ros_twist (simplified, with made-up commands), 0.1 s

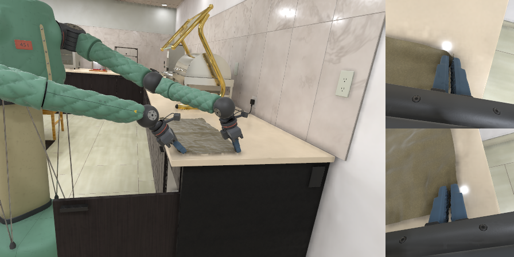R 926 170 886, 46 56 -69, 73 -68 -7, 6. L 1100 347 886, 26 36 -90, 73 -68 -7, 6. Camera 1428 -616 1248, -49 83 -28, 85 53 8

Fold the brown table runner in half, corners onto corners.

right_twist: {linear: {x: -0.014, y: 0.017, z: -0.001}, angular: {x: 0.00, y: 0.00, z: 0.00}}
right_gripper: {position: 0.001}
left_twist: {linear: {x: -0.015, y: 0.013, z: -0.002}, angular: {x: 0.00, y: 0.00, z: 0.00}}
left_gripper: {position: 0.001}
